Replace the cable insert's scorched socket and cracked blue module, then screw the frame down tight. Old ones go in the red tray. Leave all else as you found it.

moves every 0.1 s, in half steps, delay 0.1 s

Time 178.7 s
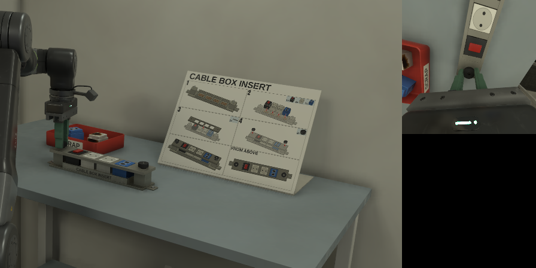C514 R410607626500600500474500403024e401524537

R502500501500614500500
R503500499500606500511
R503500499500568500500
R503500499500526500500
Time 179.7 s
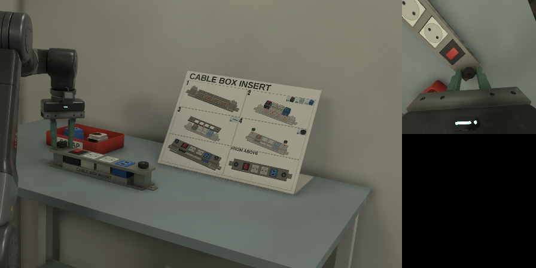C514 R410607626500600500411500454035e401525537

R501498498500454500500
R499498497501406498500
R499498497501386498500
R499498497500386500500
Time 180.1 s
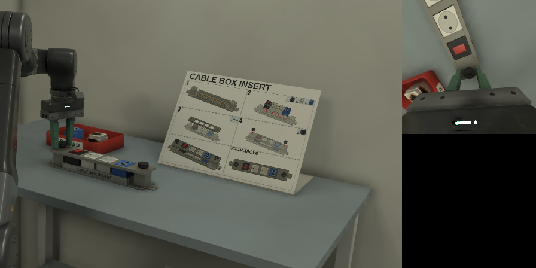C514 R410607626501600500439501421035e401524537

R501498498500386500500
R502500497500386500500
R502500497500384500500
R501498498500384500500
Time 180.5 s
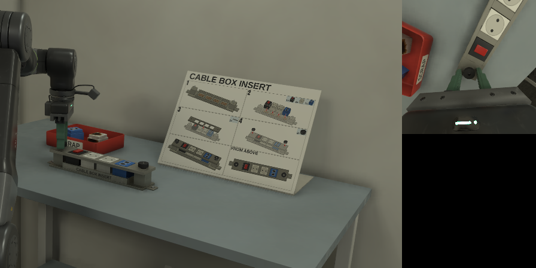C514 R410607626500600500518500402035e401524537

R501498498500386500500
R501498498500386500500
R501498498500386500500
R501498498500384500500
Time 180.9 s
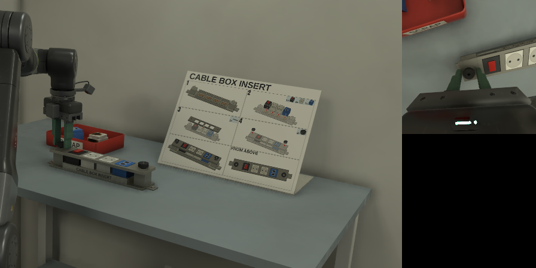C514 R410607626500600501586500448035e401524537

R501500498498384499500
R501500498501386498500
R501500498501386498500
R502498497500386500500
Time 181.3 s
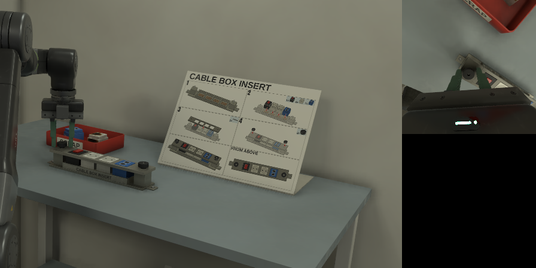C514 R410607626500600500595500530035e401524537

R501498498500384500500
R500498500500384500500
R500498500500386500500
R501500498500386500500
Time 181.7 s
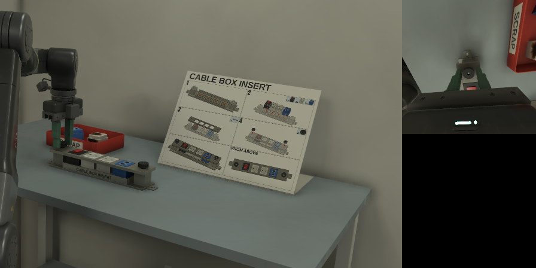C514 R410607626500600500540500591035e401524537

R501500498501386498500
R501498498501386498500
R498498499500384500500
R498498499500384500500
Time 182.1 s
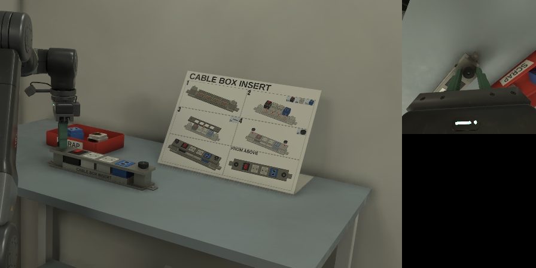C514 R410607626500600500459500591035e401524537

R501500498500386500500
R501498498500394500465
R501498498500432500500
R499500497500474500500
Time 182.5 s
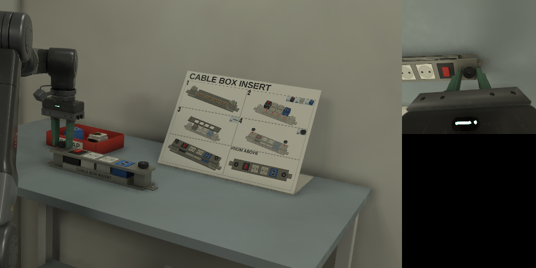C514 R410607626500600500406500535035e401524537

R499500497
hold
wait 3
R501500498500508500500
R501500498502546501500
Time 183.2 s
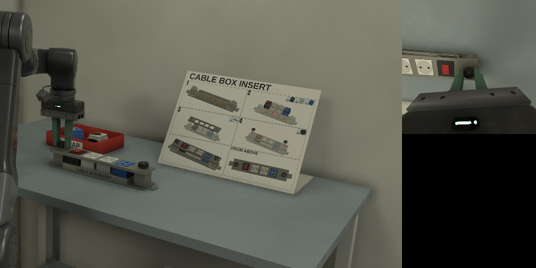C514 R410607626500600500405500531024e401524537

R501500498502590501500
R501500498500610500500
R501500498500614500500
R501500498502616501500
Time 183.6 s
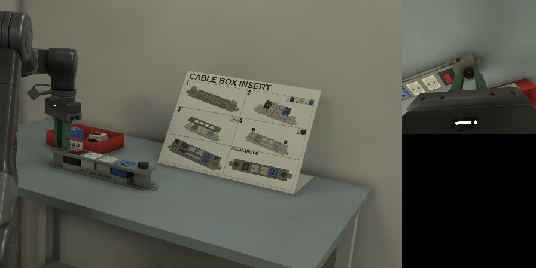C514 R410607626500600500434500575024e401524537

R501500498502616501500
R501500498500614500500
R500500500500614500500
R500500500502616501500
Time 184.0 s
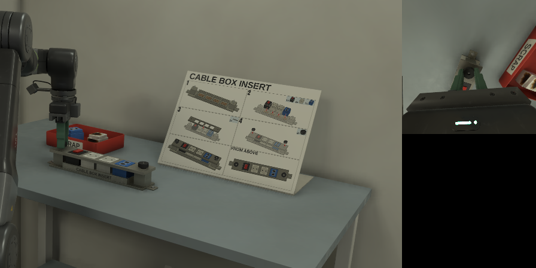C514 R410607626500600500513500599024e401524537

R500500500502616501500
R500500500500614500500
R500500500500614500500
R500500500502616501500
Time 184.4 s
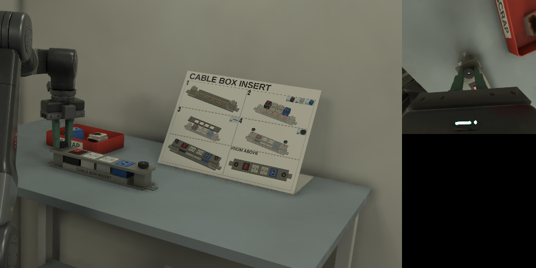C514 R410607626500600500583500556024e401524537

R500500500502616501500
R500500500500614500500
R502500501500614500500
R502500501502616501500
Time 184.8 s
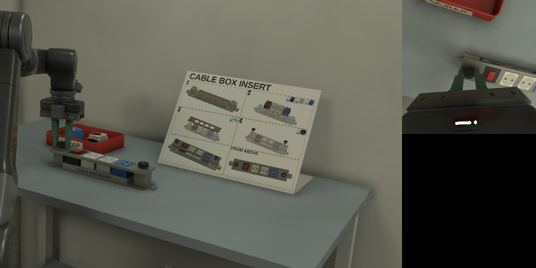C514 R410607626500600500599500485024e401524537

R502500501500616500500
R502500501500614500500
R502500501503614499500
R502500501501616498500
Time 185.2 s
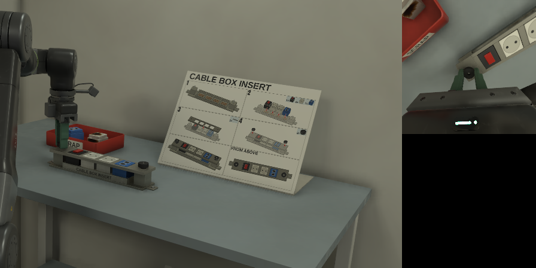C514 R410607626500600500546500411024e401524537

R502500501500616500500
R503500499500614500500
R503500499500614500500
R503500499500616500500
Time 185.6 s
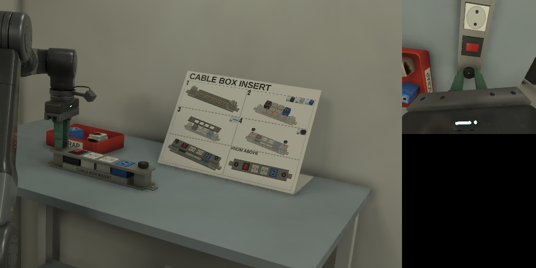C514 R410607626500600500474500404024e401524537

R503500499500608500511
R503500499500568500500
hold
R501498498500504500500
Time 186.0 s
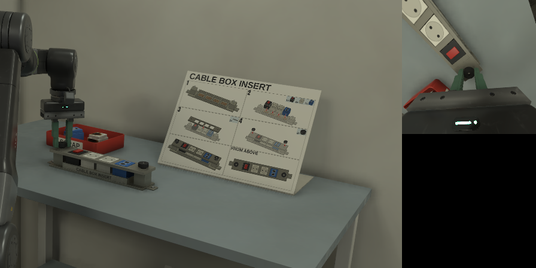C514 R410607626500600500412500453032e401525537

hold
hold
hold
R499500497500452500500
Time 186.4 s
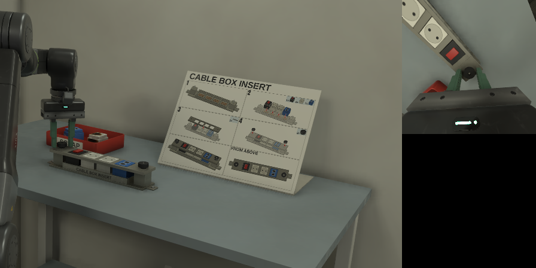C514 R410607626500600500411500455035e401525537

R499500497500406500500
R501498498500386500500
R501498498500386500500
R501498498500386500500
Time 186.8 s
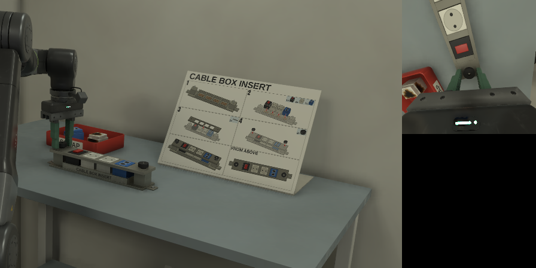C514 R410607626500600500447500415035e401524537

R499500497502386501500
R499500497502384501500
R502498497500384500500
R501498498500386500500
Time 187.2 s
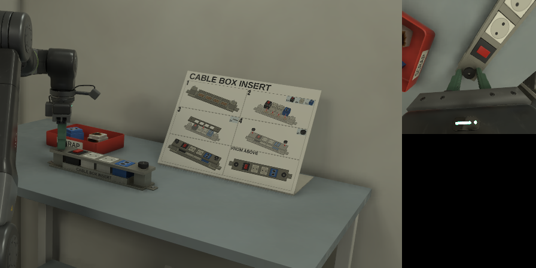C514 R410607626500600500529500404035e401524537

R501498498500386500500
R501500498501384498500
R501500498501384498500
R501498498500386500500
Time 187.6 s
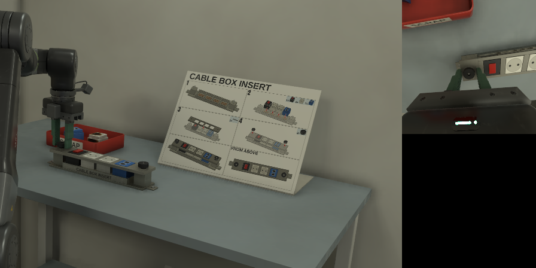C514 R410607626500600500591500458035e401524537

R501498498500386500500
R501498498500386500500
R501498498501386498500
R501500498501384498500
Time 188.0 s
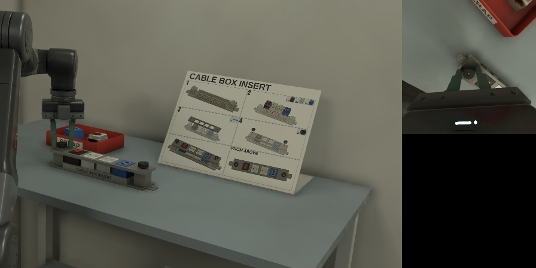C514 R410607626500600500592500540035e401524537

R501500498500384500500
R501498498500386500500
R500498500500386500500
R500498500501386498500
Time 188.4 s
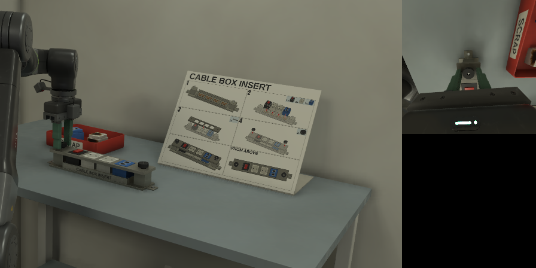C514 R410607626500600500531500595035e401524537

R500500500501386498500
R501498498500384500500
R501498498500384500500
R501498498500386500500
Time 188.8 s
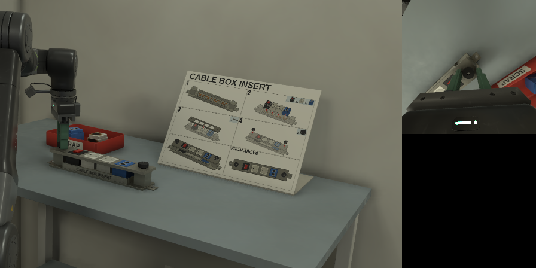C514 R410607626500600500449500586035e401524537

R499500497500394500465
R499500497500432500500
R499500497500474500500
R501498498
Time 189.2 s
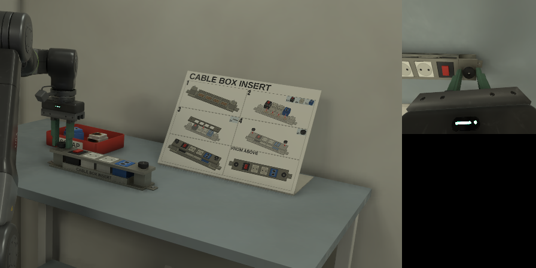C514 R410607626500600500405500533025e401525537

hold
hold
R501498498500508500500
R501498498500548500500
R501498498500590500500
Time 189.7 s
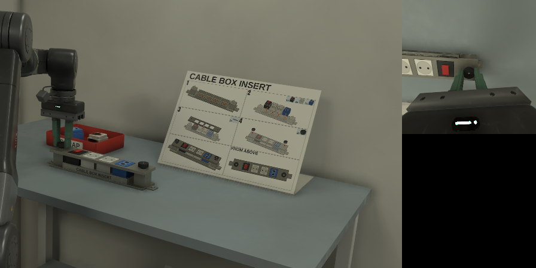C514 R410607626500600500405500533024e401525537

R501498498500610500500
R501498498500614500500
R501498498500614500500
R501498498500614500500
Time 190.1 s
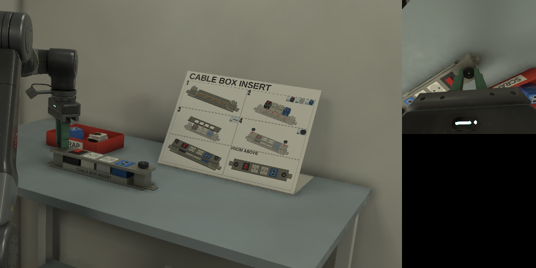C514 R410607626500600500452500588024e401524537

R501498498500616500500
R501498498500616500500
R500498500500614500500
R500498500500614500500
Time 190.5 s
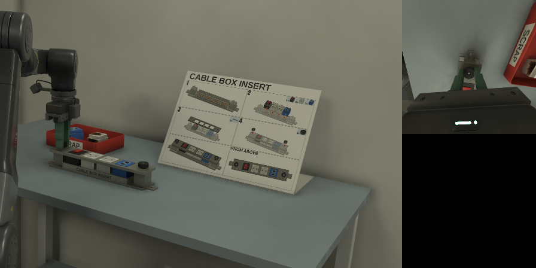C514 R410607626500600500534500594024e401524537

R500498500500616500500
R500498500500616500500
R500498500500614500500
R500498500500614500500
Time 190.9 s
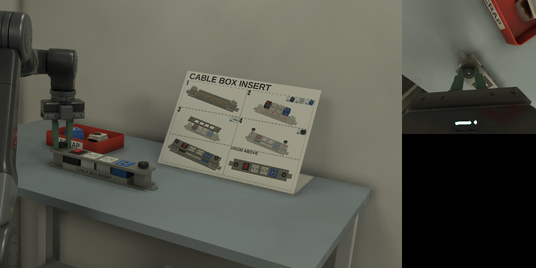C514 R410607626500600500593500537024e401524537

R500498500500616500500
R500498500502616501500
R502498501502614501500
R502498501502614501500
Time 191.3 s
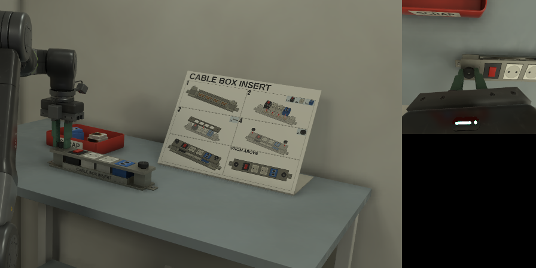C514 R410607626500600500589500455024e401524537

R502498501502616501500
R502498501502616501500
R502498501502614501500
R502498501502614501500
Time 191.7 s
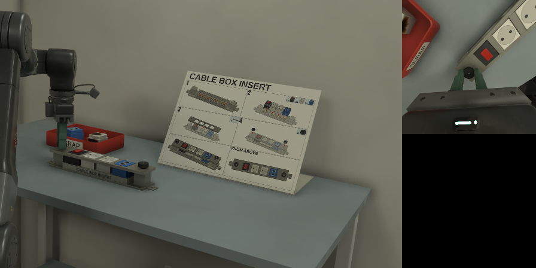C514 R410607626500600500526500403024e401524537

R502498501502614501500
R503498499502616501500
R503498499500616500500
R503498499500608500511
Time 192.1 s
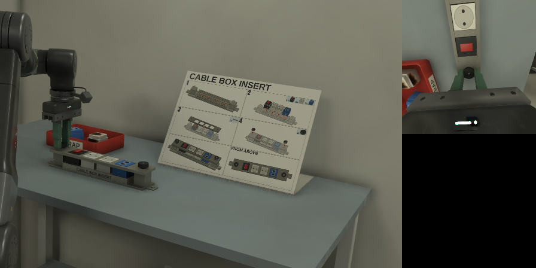C514 R410607626500600500445500416024e401524537

R503498499500568500500
hold
R501498498500504500500
hold
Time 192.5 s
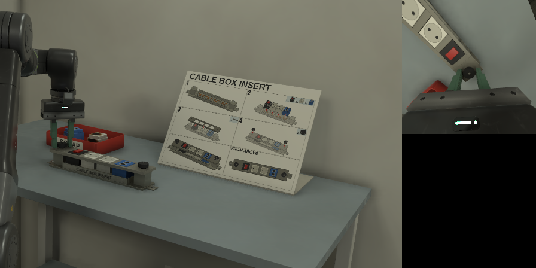C514 R410607626500600500411500454035e401525537

hold
hold
R501500498
hold
hold
R499500497
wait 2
R501498498
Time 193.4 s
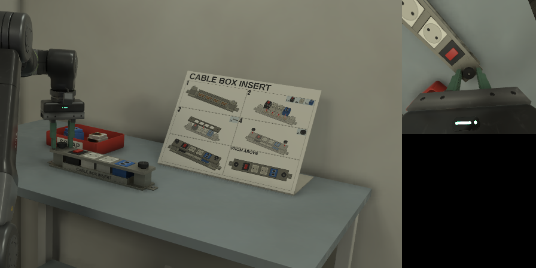C514 R410608626500600500411500455035e401525537

R501498498501492498500
R501498498501452498500
R499498497500410500500
R501498498500388500500
R501500498500384500500
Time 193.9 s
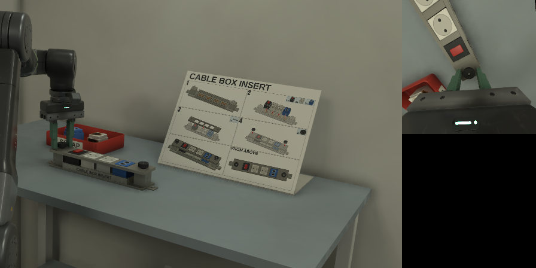C514 R410608626500600500431500428035e401524537

R499500497500384500500
R499498497500384500500
R501498498500384500500
R501498498500384500500
